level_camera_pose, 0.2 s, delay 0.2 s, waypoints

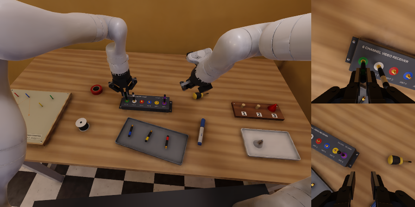R 136 477 460, -20 88 42, 91 0 41, 27. L -146 571 510, 0 100 0, 97 0 25, 8. Camera 670, 0 79 61, 100 0 0
R534619365480588542591500541027 L464643377500600500597500525008

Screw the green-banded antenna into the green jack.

R534619365481589542591501541027 L463643378500600500598500479007
